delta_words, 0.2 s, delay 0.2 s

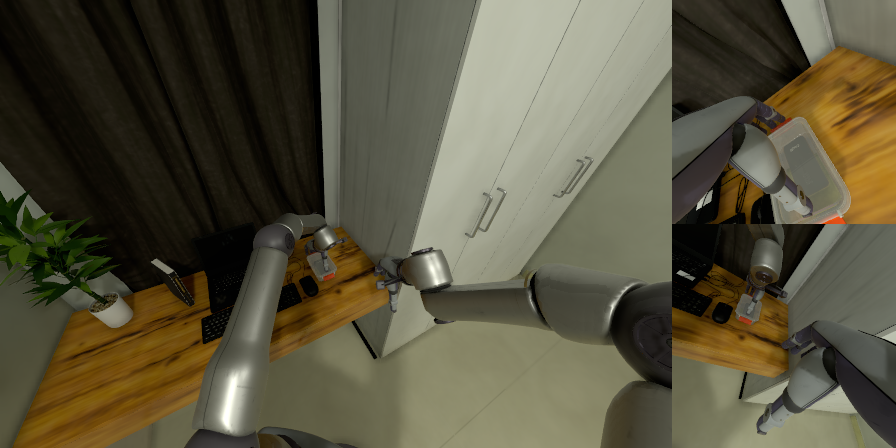R 150 563 420, 0 100 0, -16 0 99, 106, tips 16 -12 136, 28 115 137, 6 116 138, -18 116 134. L -75 749 720, 1 100 -1, 49 -1 -87, 106, tips 16 18 134, 29 -119 136, 6 -120 137, -18 -116 134. Camera 803, 0 61 80, 100 0 0

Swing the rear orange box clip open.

R right 0 L left 3 down 16 away 2 tipaway 0t501489504i499507503m500508502
